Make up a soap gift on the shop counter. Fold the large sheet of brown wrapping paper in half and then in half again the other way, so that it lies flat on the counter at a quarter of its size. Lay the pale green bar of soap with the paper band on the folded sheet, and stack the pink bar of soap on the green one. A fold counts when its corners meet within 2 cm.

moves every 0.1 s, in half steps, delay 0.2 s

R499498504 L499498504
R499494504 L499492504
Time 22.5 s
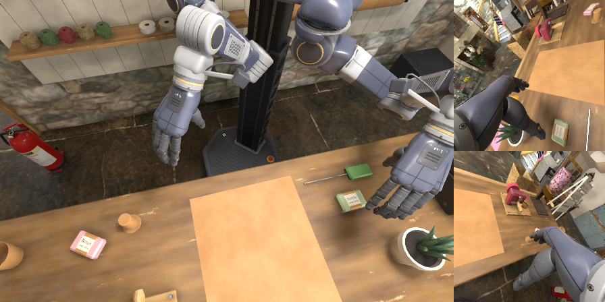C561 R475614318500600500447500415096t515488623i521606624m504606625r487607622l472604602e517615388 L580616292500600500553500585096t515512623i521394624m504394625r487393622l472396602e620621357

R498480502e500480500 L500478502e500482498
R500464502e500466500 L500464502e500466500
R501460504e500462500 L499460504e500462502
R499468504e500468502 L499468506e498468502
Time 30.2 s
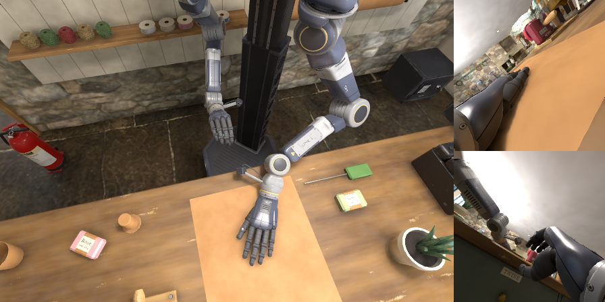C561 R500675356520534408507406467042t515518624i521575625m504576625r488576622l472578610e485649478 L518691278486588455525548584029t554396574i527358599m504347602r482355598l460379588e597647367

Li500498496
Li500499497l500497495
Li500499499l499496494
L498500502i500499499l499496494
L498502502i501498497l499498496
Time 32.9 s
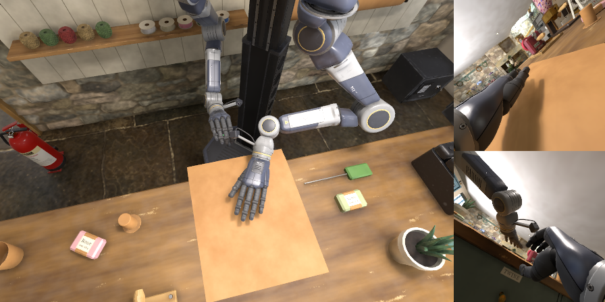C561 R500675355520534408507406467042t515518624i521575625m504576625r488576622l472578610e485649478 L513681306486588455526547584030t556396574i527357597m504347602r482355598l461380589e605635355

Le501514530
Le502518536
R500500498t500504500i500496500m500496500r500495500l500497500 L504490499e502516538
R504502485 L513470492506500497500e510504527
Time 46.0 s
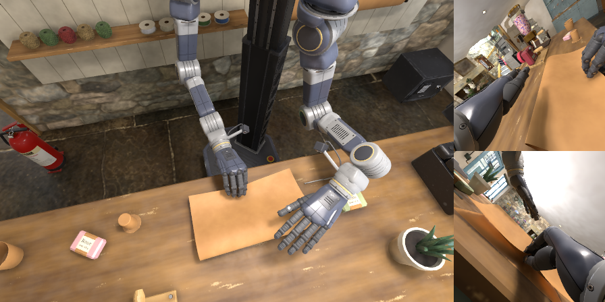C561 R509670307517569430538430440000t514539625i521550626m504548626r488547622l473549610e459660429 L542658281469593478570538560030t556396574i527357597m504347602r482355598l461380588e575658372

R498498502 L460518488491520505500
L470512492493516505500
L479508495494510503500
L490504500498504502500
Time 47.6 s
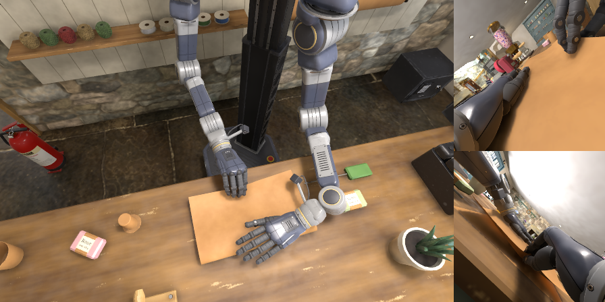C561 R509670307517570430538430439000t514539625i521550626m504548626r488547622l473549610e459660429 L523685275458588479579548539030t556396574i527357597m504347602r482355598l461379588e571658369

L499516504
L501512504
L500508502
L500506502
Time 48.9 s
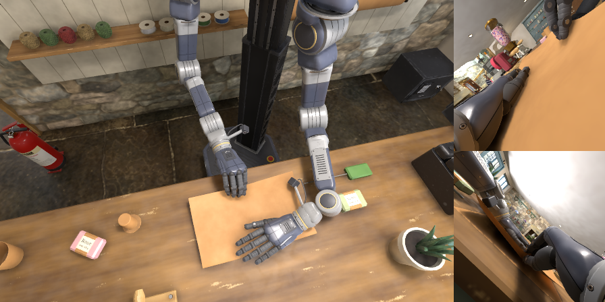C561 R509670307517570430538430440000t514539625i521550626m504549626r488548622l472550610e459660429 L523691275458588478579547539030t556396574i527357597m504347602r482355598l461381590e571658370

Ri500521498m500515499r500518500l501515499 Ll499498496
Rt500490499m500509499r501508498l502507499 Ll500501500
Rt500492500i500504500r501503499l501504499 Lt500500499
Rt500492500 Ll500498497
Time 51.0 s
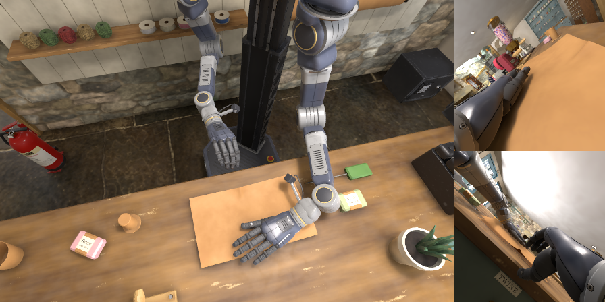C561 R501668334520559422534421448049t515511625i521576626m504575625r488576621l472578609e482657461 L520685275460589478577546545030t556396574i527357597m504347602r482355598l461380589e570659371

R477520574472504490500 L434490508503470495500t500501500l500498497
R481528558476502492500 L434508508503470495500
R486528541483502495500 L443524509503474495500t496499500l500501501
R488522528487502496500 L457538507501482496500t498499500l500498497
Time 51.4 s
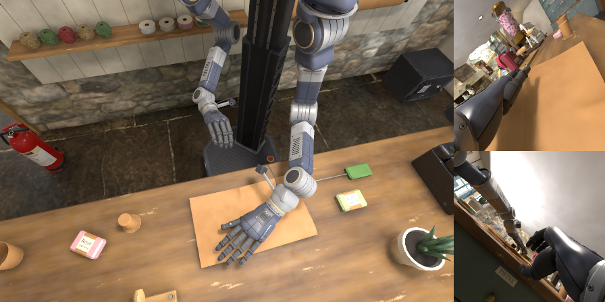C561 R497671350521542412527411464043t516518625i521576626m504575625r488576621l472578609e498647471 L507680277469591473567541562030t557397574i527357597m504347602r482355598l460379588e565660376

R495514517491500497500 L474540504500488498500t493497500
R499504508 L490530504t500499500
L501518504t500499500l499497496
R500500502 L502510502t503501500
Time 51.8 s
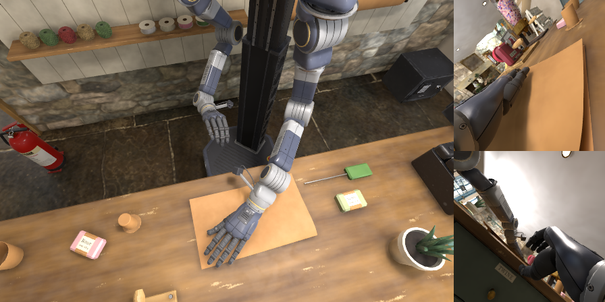C561 R494674355521534408524407471042t516518625i521576626m504575625r488576621l472578609e501646470 L498689277475592470560539570028t553395574i527357597m504347602r482355598l461380589e562661378

L500506502
Lt498499500
L505492503502498500500t501500500l499498496
L509474507502494500500l500500499
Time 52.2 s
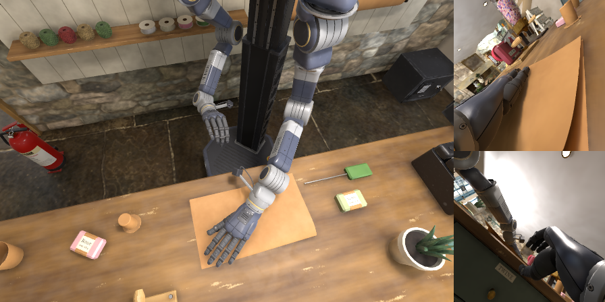C561 R494674356521534408524407471042t516518625i521576626m504575625r488576621l472578609e501646470 L498690277475592470560540570030t555396574i527356596m504346601r482355597l461379588e561661379

L520458513500486500500l499498497
L534454523500476498500
L545462527500468498500
L549478529500466500500
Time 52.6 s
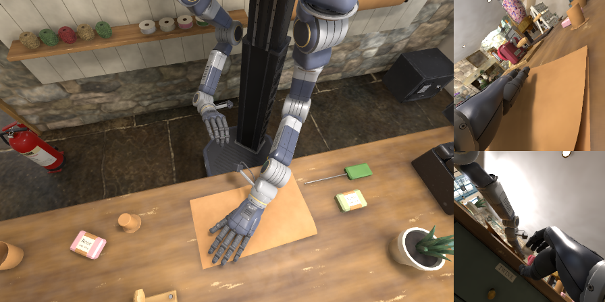C561 R494675355521534408524407471042t516518625i521576626m504575625r488576621l472578609e501646470 L502684279477592468554539575030t556396574i527356596m504347602r482355598l461380589e560661382

L551496528500466500500l500498497
L549510529500468500500
L542524526500470500500e457484561
L536536521500474498500e457482551
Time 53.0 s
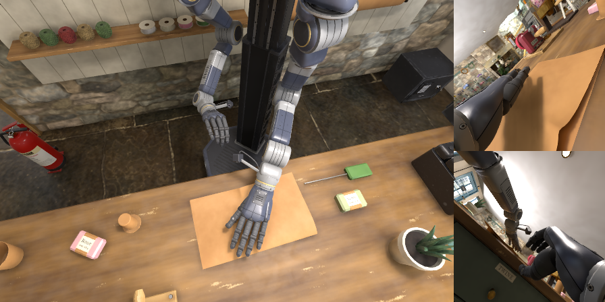C561 R494675355521534408524407471042t516518625i521576626m504575625r488576621l472578609e501646470 L514681286487592463530539587030t556396574i527356596m504347602r482355598l461380588e551660400

L525538514500484498500e471486533
L509528507500494500500
L502520502
L502512502
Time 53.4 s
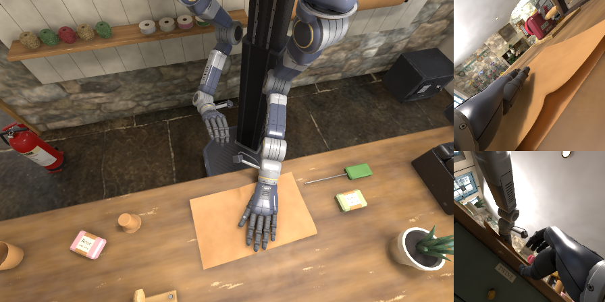C561 R494674356521534408524407471042t516518625i521576626m504575625r488576621l472578609e501646470 L520688289492592462519539590030t556396574i527356596m504347602r482355598l461380588e545657407

L500506502
Ll499498496
L503492504502496500500l499497496
L509472505500492500500l499497495
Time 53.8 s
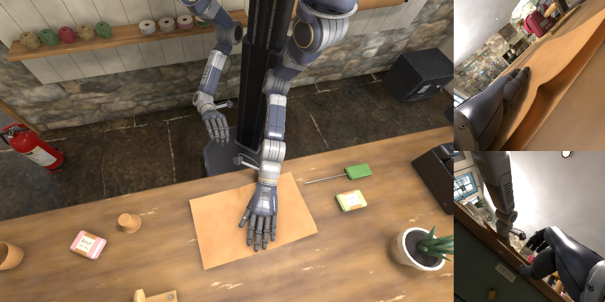C561 R494674356521534408524407471042t516518625i521576626m504575625r488576621l472578609e501646470 L520690289493592461519540590030t556396574i527356596m504346601r482355597l461379588e544657408

L521458505498486500500l500501500
L534458511496476499500
L545470513494468499500
L547484513494466499500l499496495
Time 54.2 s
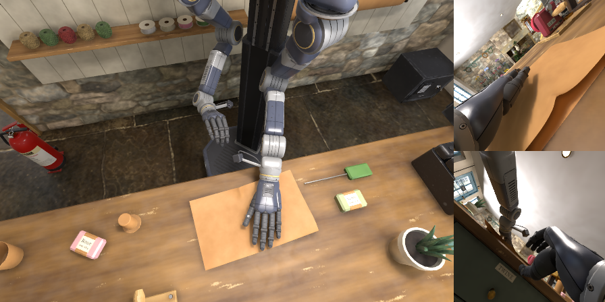C561 R494675355521534408524407471042t516518625i521576626m504575625r488576621l472578609e501646470 L524684290496592460511540591030t556396574i527356596m504347602r483355598l461380589e542656409

L547498513494468499500
L547514513494468499500l499496495
L542530512494470499500
L534540511496474499500
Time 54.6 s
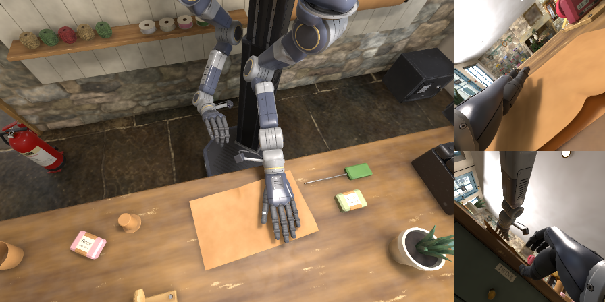C561 R494674356521534408524407471042t516518625i521576626m504575625r488576621l472578609e501646470 L534681292507590456488544589030t556396574i527356596m504347602r483355598l461379588e527649415

L522540509498484500500
L509530505498494500500
L504520501
L502510502
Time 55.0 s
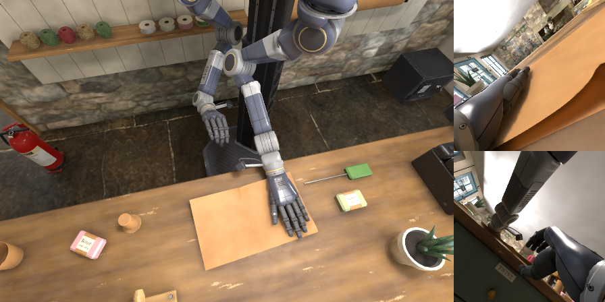C561 R494675355521534408524407471042t516518625i521576626m504575625r488576621l472578609e501646470 L541689294514588456474547585030t556396574i527356596m504347602r483355598l461379588e509639413

L502506502t499500500
Ll499498496
Ll499497496
Ll500500499
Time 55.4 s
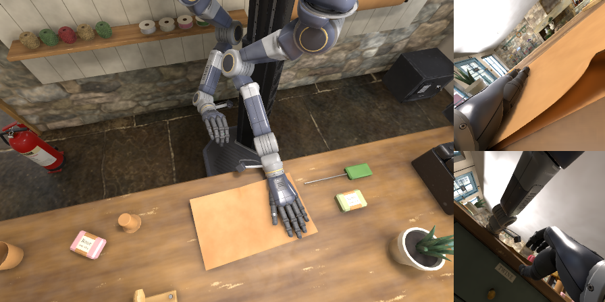C561 R494674356521534408524407471042t516518625i521576626m504575625r488576621l472578609e501646470 L541691294515588455474547584029t555396574i527356596m504347602r483355598l461379588e508638411

Lt502501500l500498496
Ll500501500
Lt502501500l499498496
Lt503501501l500500499
Ll499497494
R502500500 Ll499497494
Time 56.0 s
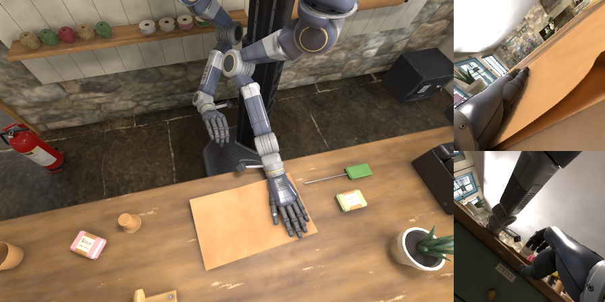C561 R494674356521534408524407471042t516518625i521576626m504575625r488576621l472578609e501646470 L541691294514588455473547584029t554396574i527356596m504347602r483355598l461379588e508638411

Ll500499497
Lt499499500l500501500
R502500500
Lt500500499l500501500
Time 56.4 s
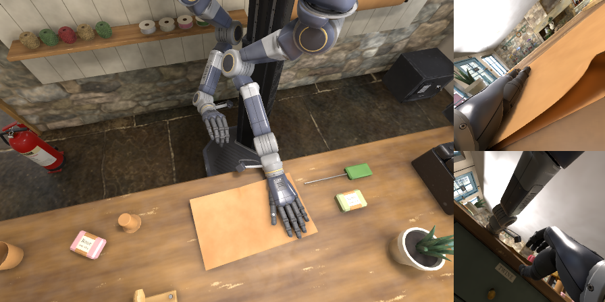C561 R494675356521534408524407471042t516518625i521576626m504575625r488576621l472578609e501646470 L541691294514588455474547584030t557397575i527356596m504347602r483355598l460378587e508638411

L502506502l500497496
R500500500 Lt499500500l499497495
Ll498497494
Ll499498496
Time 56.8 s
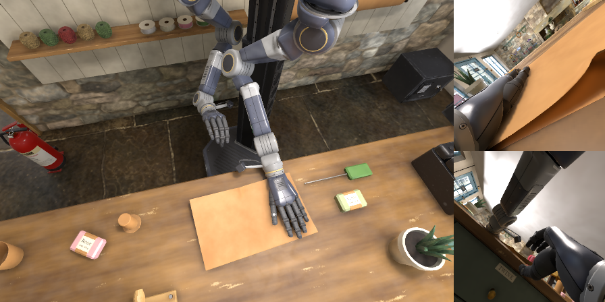C561 R495675356521534408524407471042t516518625i521576626m504575625r488576621l472578609e501646470 L541691294515588455474548584030t556396574i527356596m504347602r483355598l461379588e508638411

Ll500501500
hold
Ll500501501
Ll500498496
Re491502507 Ll500497496
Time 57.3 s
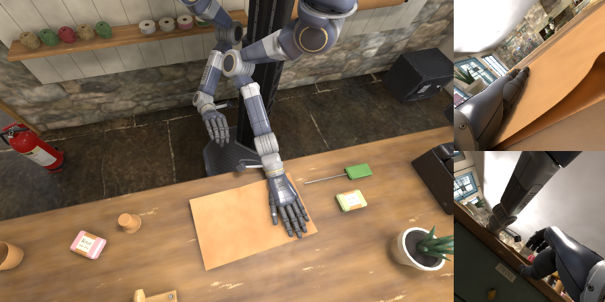C561 R494675355521534408524407471042t516518625i521576626m504575625r488576621l472578609e501646470 L541691294514588455474547584030t555396574i527356596m504347602r483355598l460379588e508638411

Re476506516 Ll500497495
Re465508520 Ll500500499
Re461508520 Ll499498497
Re460508518 Ll500501501
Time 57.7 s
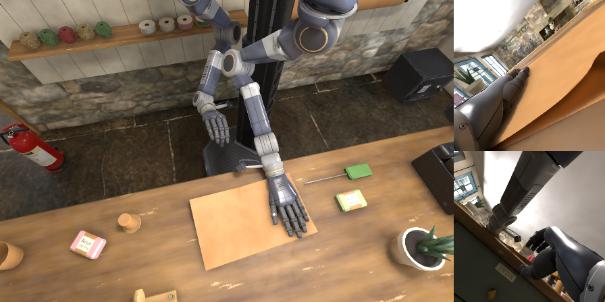C561 R494675355521534408524407471042t516518625i521576626m504575625r488576621l472578609e498647471 L541691294514588455473547584030t555396574i527356596m504347602r483355598l461379587e508638411

Re460508516 Lt501501500l499498497
Re462506514 Ll500500499
R495490497506504499500 L502506500502504500500t500501500l499497495
R485476492514510498500e515486516 L503504493502512500500t499500500l499497494
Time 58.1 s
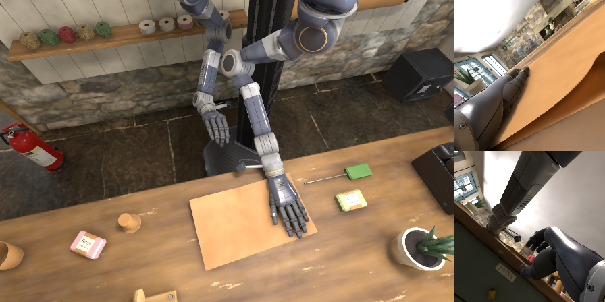C561 R494675356521534408524407471042t516518625i521576626m504575625r488576621l472578609e487649476 L541691294514588455473547584030t554396574i527356596m504347602r483355598l461379588e508638411

R476460488520516497500 L502506486502524498500t497499500l499497494
R469448483525520494500 L501506480500532498500t496498500l500500499e639568507
R465444481529522493500 L500506474502536500500e634554487
R460446480530524495500 L495506470502536500500l500501501e619540473
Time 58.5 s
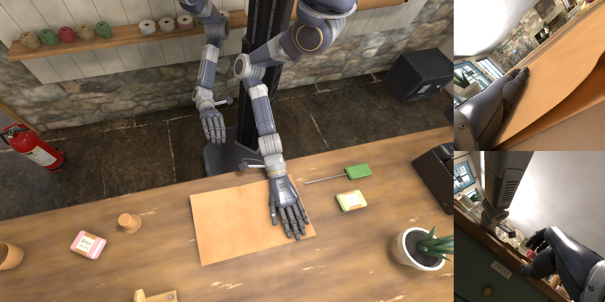C561 R491670354515542411520410461042t516518625i521576626m504575625r488576621l472578609e489647479 L541691293510588454482547586030t553396574i527356596m504347602r483355598l460378586e523647415

R465456483524520496500e429512511 L492504473502530500500l499498497e584526471
R472468488518514497500 L491504481502522500500t500500501l500497496e549516476
R476474492514512498500 L490504487500518500500l500497495
R478474491512512498500 L490504489500518500500t501501500l500497495
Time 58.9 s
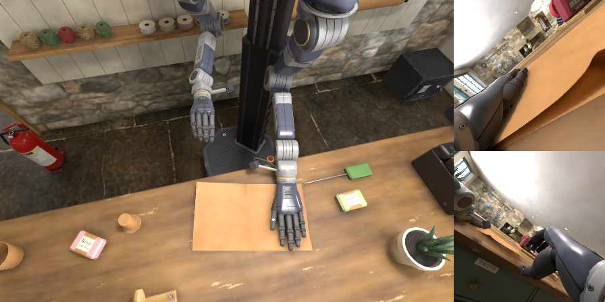C561 R483659350504560420509420441042t516518625i521576626m504575625r488576621l472578609e480647483 L540691287498588453504547588028t550394574i527356596m504347602r483355598l460379588e547656411

R480472489514512498500 L492504487502520500500l500501500
R473460484520518497500 L489504481502526500500t501501500
R469452481526520496500 L484504478502532500500t500500501l500501501
R473458482524518496500 L478506477502536500500t499499500l499497496
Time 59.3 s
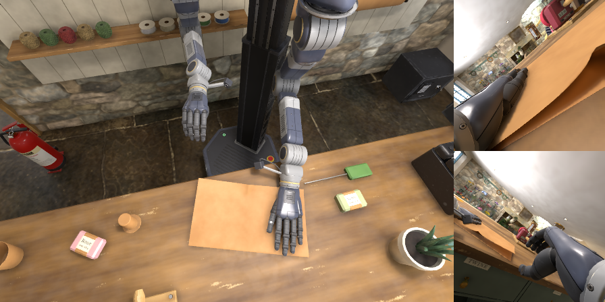C561 R477653348499568426502426432042t516518625i521576626m504575625r488576621l472578609e458651478 L538691284492588454515547587028t550395574i527356596m504347602r483355598l461379587e554658407

R478468487520514497500 L474504476500540500500l499497495
R482476491516510498500 L472504478500540500500t500500499l500497495
R487484494510508498500 L471504480500538500500t501501500l500500499
R494492499 L469504483500538500500l500501500
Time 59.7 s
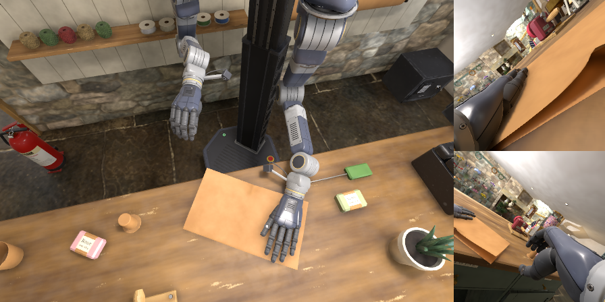C561 R471645345492579440490439421042t516518625i521575626m504575625r488576621l472578609e457658462 L534691279481588457537547580028t550394574i527356596m504347602r483355598l460379587e556660398

L467504483500538500500t500500501l500501501
R500500500500500500500 L463504485500538500500t499499500l499498496
L462504488502540500500t499500500l499497495
L462504490502540500500t501500500l500497495
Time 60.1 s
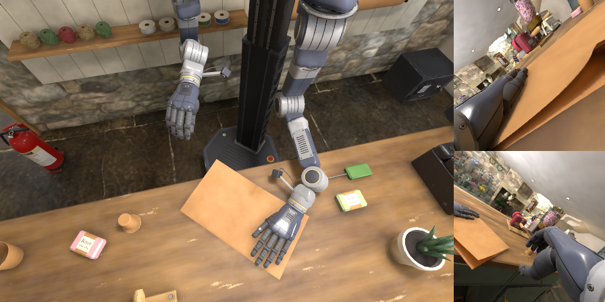C561 R469642344491582443487443419042t516518625i521575626m504575625r488576621l472578609e460659457 L529691275470588464557547567028t551395574i527356596m504347602r483355598l460379588e554662385

L462504492500538500500l501500498
L461504494500538500500l501500499
L459502496500538500500l500501500
L457502499500538500500l500498496
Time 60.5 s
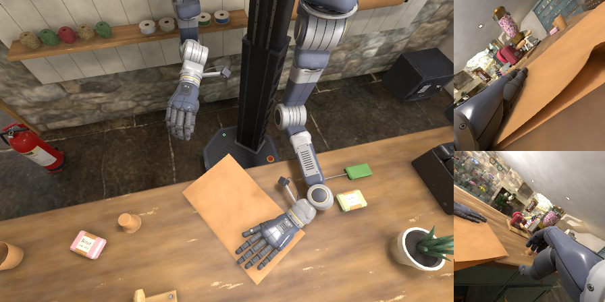C561 R469643344491582444487443419042t516518625i521575626m504575625r488576621l472578609e460659457 L521691273461588474574547549028t551395574i527356596m504347602r483355598l460378587e553660371

L458504503500538500500t500501500l500500499
L464502506500532500500t501501500l500497495
L471502507500526500500l500500498
L477502506500520500500l499497494
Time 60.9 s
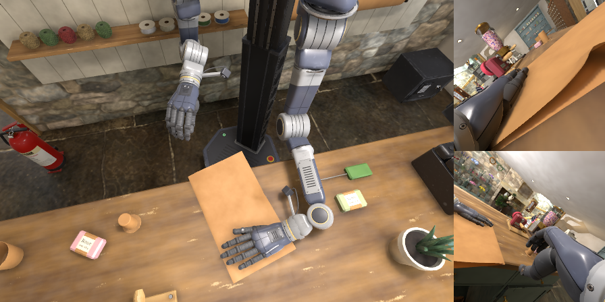C561 R469643344491582444487443419042t516518625i521575626m504575625r488576621l472578609e460659457 L513691272455588486584547527028t552395574i527356596m504347602r483355598l460379588e553657358

L483500505500514500500t499500500l499500498
L487490506l499497494
L491474505498504500500t498499500l500500499
L495452505t502500500l500501500
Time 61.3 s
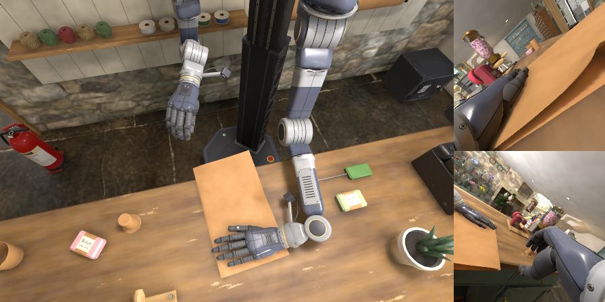C561 R469643344491582444487443419042t516518625i521575626m504575625r488576621l472578609e460659457 L509691272454588493587547515029t552395574i527356596m504347602r483355598l461378587e553654352

L498444502t504501500
L498464502t504501500l499497496
Ll499496495
R498500502 L500498502
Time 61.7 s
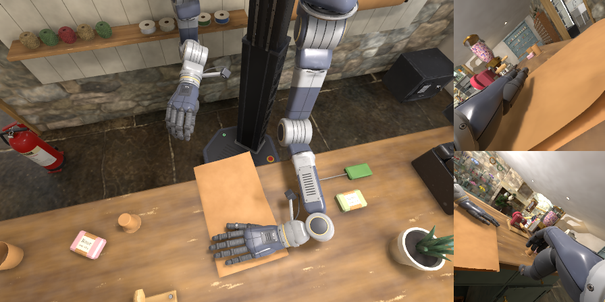C561 R469643344491582444487443419042t516518625i521575626m504575625r488576621l472578609e460659457 L508683272454588493587547514029t553395574i527356596m504347602r483355598l461381590e552654352

hold
hold
hold
hold
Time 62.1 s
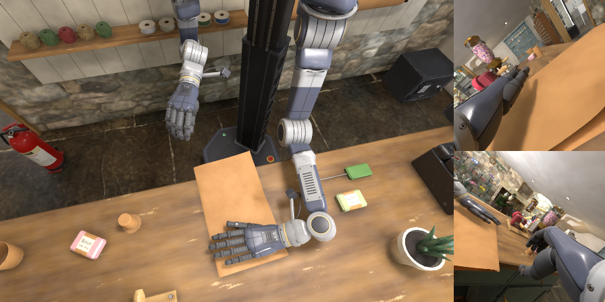C561 R469643344491582444487443419042t516518625i521575626m504575625r488576621l472578609e460659457 L508681272453588493587547514030t555396574i527356596m504347602r483355598l460379588e552654352

hold
hold
R486500500492506501500t499497500i500503500m500503500r500503500l500503500
R469502497484512504500
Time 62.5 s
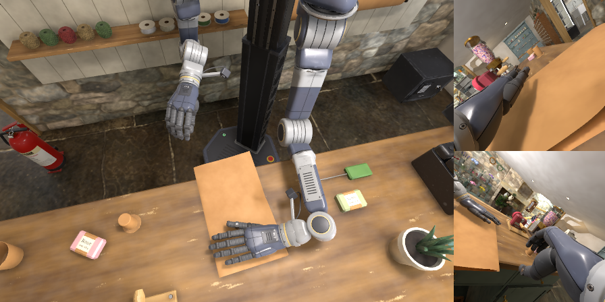C561 R469643344491582444487443419042t516518625i521575626m504575625r488576621l472578609e460659457 L508681272453588493587547514030t555396574i527356596m504347602r483355598l460379588e552654352

R461508496479518507500
R461510496475520508500
R467514497473520508500
R478516499471520509500
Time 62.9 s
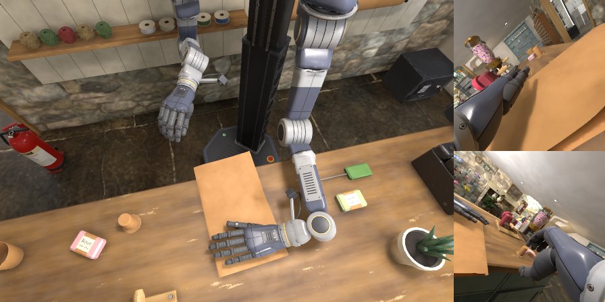C561 R462643342481574435481433429048t515515625i521578626m504578625r488579621l472581609e458658462 L508681272453588493587547514030t555396574i527356596m504347602r483355598l460379588e552654352

R488518502471512511500
R499522504474502512500
R507534509476490514500
R516544512478480516500
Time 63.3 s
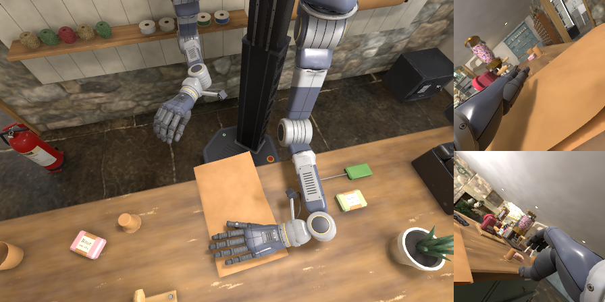C561 R457647341469557424480418446048t515515625i521578626m504578625r488579621l472581609e458655469 L508681272453588493587547514030t555396574i527356596m504347602r483355598l460379588e552654352

R523550515478474516500e445484511
R527550516478474516500e437486496
R530546513484472513500
R534542513489468510500 L500500502
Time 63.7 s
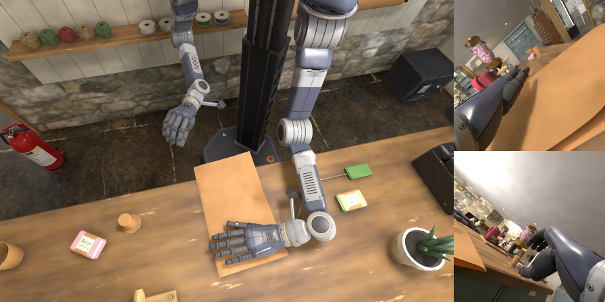C561 R462658344477538410500408461048t515515625i521578626m504578625r488579621l472581609e447651473 L508681273453588493587547514030t555396574i527356596m504347602r483355598l460379588e552654352

R541538514495466507500
R547534513499464504500
R553534514500464502500
R557532513502466502500
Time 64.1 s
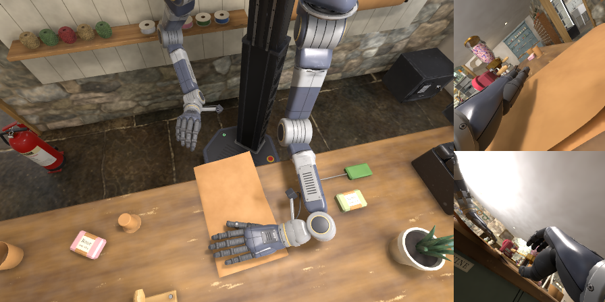C561 R472667346499533406514407467048t515515625i521578626m504578625r488579621l472581609e437649469 L508681273453588493587547514030t555396574i527356596m504347602r483355598l460379588e552654352

R552526510503470504500
R544518509501476504500e491504481
R536514509500482502500e502506490
R525510506500488500500e505506493
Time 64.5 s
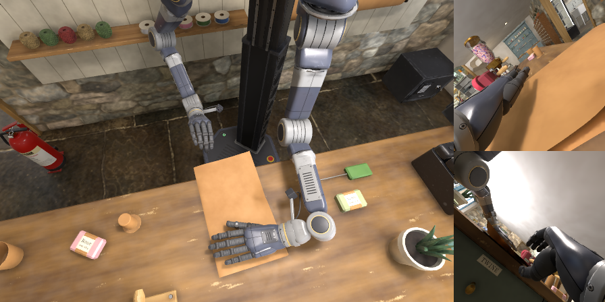C561 R483673348518534408523407470048t515515625i521578626m504578625r488579621l472581609e432648465 L508681273453588493587547514030t555396574i527356596m504347602r483355598l460379588e552654352

hold
hold
R500498502
hold
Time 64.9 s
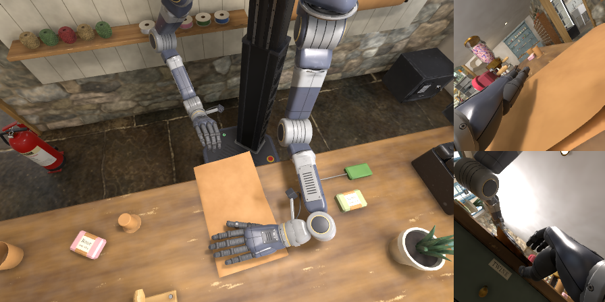C561 R487674349525534409525407472048t515515625i521578626m504578625r488579621l472581609e433650463 L508681273453588493587547514030t555396574i527356596m504347602r483355598l460379588e552654352

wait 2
R511500478t500507500i500494500m500495500r500495500l500495500e523514490
R519500454500498502500e548528480
R522502444t500507500i500494500m500495500r500495500l500495500e556532471
R519504442t500506500i500494500m500495500r500495500l500495500e556530467
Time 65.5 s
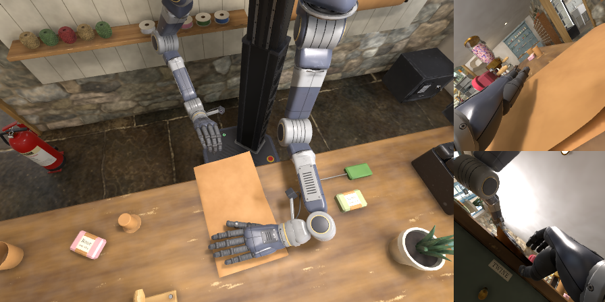C561 R489674346525534409525407472042t515518625i521575626m504575625r488576622l472578609e435651462 L508681273453588493587547514030t555396574i527356596m504347602r483355598l460379588e552654352

R515502455t500506500i500494500m500495500r500495500l500495500e546522471
R508502472t500506500i500494500m500495500r500495500l500495500e531514481
R504504487t500506499i500494500m500495500r500495500l500495500e521508489
R501504496t500506499i500494500m500495500r500495500l500495500e516504496
